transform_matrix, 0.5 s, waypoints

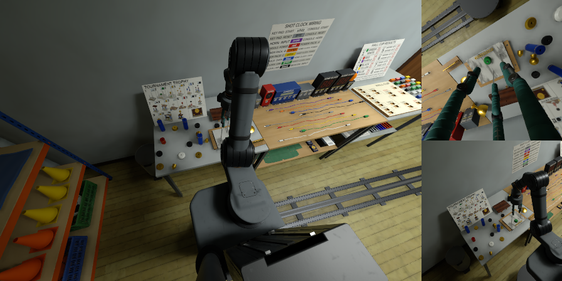R 503 -114 981, -1 -3 -100, -21 98 -3, 56. Base. Head -17 56. Camera 7 147 1615, 53 -16 -83, -29 -96 0
matrix: -0.977 -0.213 -0.006 0.503 -0.213 0.977 -0.032 -0.114 0.013 -0.030 -0.999 0.981; gripper: 0.056
base: 0.000 0.000 0.000
head: -0.296 0.981

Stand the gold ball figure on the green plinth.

matrix: -0.981 -0.187 -0.042 0.523 -0.180 0.974 -0.136 -0.015 0.066 -0.126 -0.990 0.931
